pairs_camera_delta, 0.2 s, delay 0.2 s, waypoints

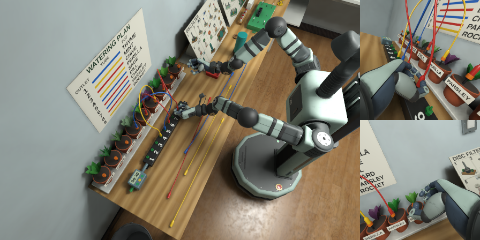R 48 -272 1227, -87 47 13, -41 -85 32, 11, tips 15 23 90, 14 56 92, 6 36 62, -9 34 55. L -22 -68 1271, -75 -39 53, 62 -68 38, 2, tips 15 -28 90, 15 -47 91, 5 -38 53, -8 -36 47. Base. Camera 1151, -1 -48 -88

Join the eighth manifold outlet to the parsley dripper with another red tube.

R: position x=+1 y=+1 z=+0 rotation rx=-0.1 ry=-0.1 rz=+0.1 grip=+1 thumb thumb_x=+0 thumb_y=+0 thumb_z=+0 index index_x=+0 index_y=+0 index_z=-1 middle middle_x=+0 middle_y=+0 middle_z=+0 ring ring_x=+0 ring_y=+0 ring_z=+0 | L: position x=-6 y=-5 z=+5 rotation rx=-0.4 ry=+0.4 rz=-0.2 grip=-2 thumb thumb_x=+1 thumb_y=-7 thumb_z=-3 index index_x=+1 index_y=+7 index_z=-4 middle middle_x=+0 middle_y=+0 middle_z=+0 ring ring_x=+0 ring_y=+1 ring_z=+0 | base forward=+0 left=+0 turn_left=+0.0
